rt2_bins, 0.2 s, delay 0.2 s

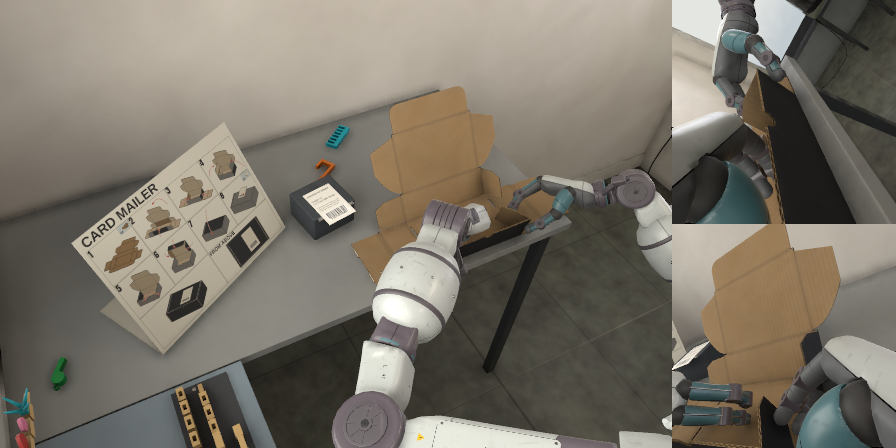R 761 -46 48, -11 86 -51, 99 12 -1, 36, tips 21 28 153, 30 84 155, 6 85 154. L 805 116 25, 51 0 -86, -9 99 -5, 66, tips 20 -15 153, 30 -102 154, 5 -101 154. Base. Camera 90 745 1081, 61 -27 -75, -41 -91 0

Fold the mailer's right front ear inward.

0 125 134 128 128 128 128 255 129 144 123 128 117 124 128 122 126 128 128 128 128 128 128 117 129 128 128 128 128 128 128 128 128 128 128 128
